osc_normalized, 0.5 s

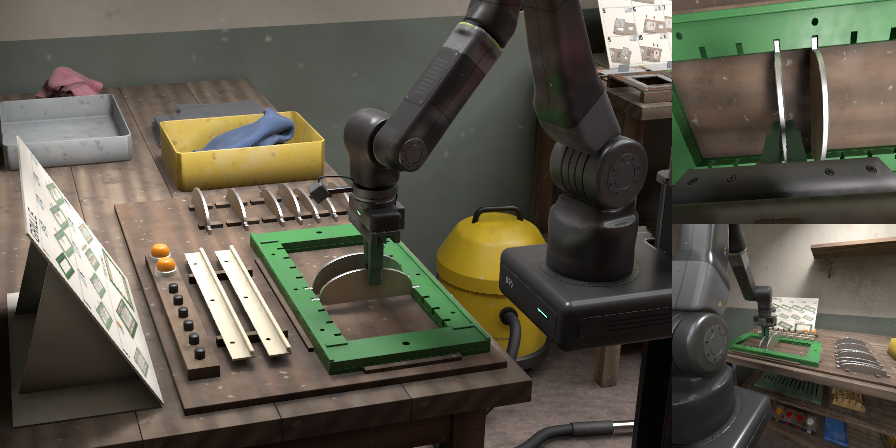R 461 44 920, 0 0 -100, 1 -100 0, 5. Base. Camera 968 1551 1625, -26 -89 -36, -96 28 0

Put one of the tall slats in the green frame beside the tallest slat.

[-0.002, 0.000, -0.004, 0.000, 0.000, 0.000, 0.63, 0.000, 0.000, 0.000]
